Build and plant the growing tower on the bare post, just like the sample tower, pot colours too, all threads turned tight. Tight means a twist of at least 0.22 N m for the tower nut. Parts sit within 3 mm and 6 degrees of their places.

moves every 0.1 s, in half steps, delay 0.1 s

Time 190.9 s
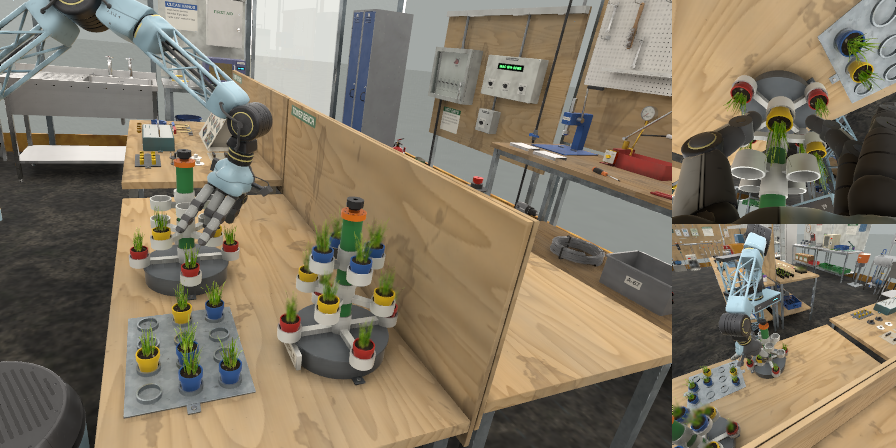C522 R439613512474596509466500406059t500458676i530621660m500540678r470624657e357491529

R509516414502496499500i500503497
R485526402499496498500
R464536397499496498500
R452542399500496500500
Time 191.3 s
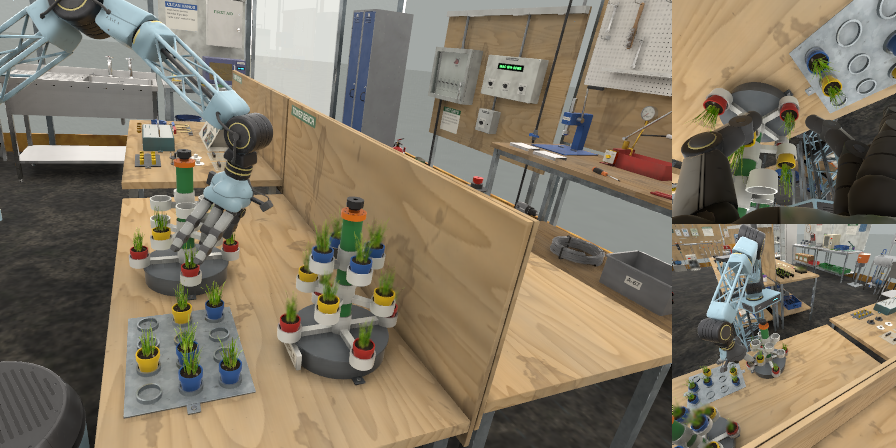C522 R440617493474596509468500405059t500458676i530625657m500540678r470625657e362494521

R445548403500496500500
R449556416
R459562438497498499500
R472568463
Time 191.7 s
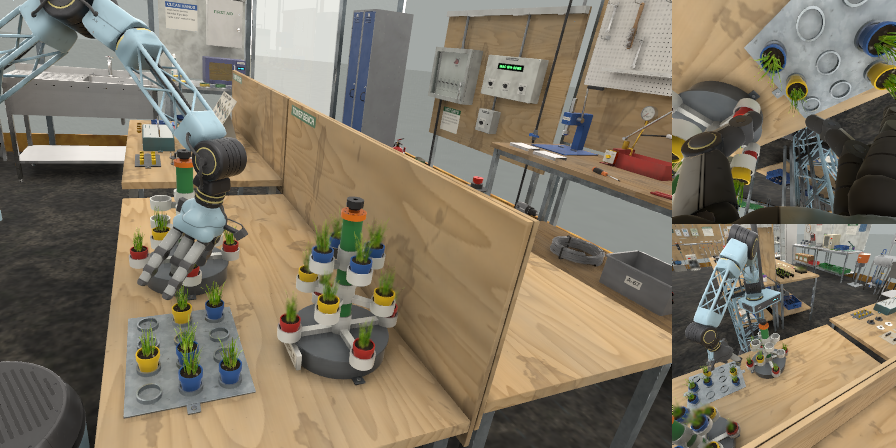C522 R428630472474596509471501404059t500458676i530625656m500540678r470625657e364494511

R487572484
R497566495
R499550498
R500530500500500500500
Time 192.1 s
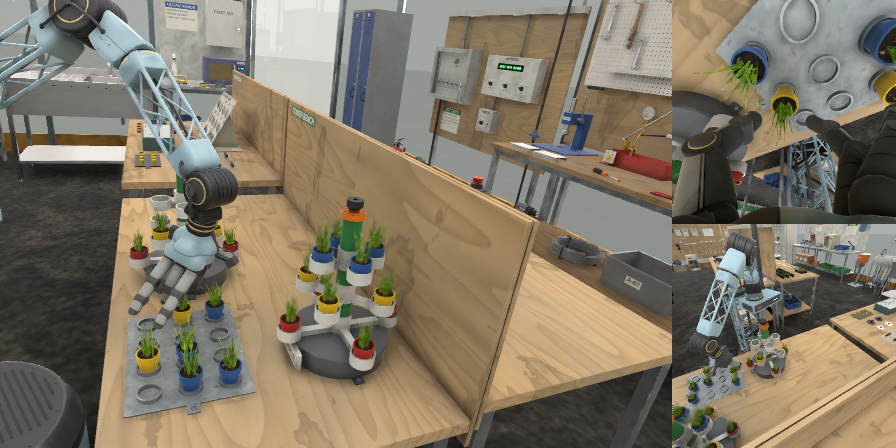C522 R426642470474596508471500404059t500458676i530625657m500540678r470625657e368500510

R500514500
hold
hold
hold
hold
